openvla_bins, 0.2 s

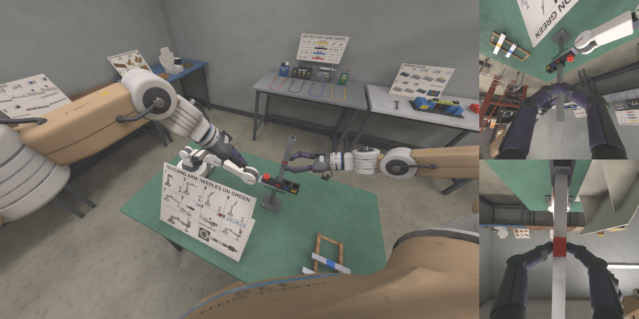R 177 11 604, -82 3 57, -42 64 -64, 13, tips 0 -14 145, 0 15 146. L 10 7 501, 55 40 73, -40 -64 66, 0, tips 0 8 146, 0 -1 145. Base. Camera 760, 0 -70 -72

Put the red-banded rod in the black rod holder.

128 131 131 128 128 128 0 128 128 128 128 128 128 128 128 128 128 128 128 0 128 128 128 128 128 128 128 128 128
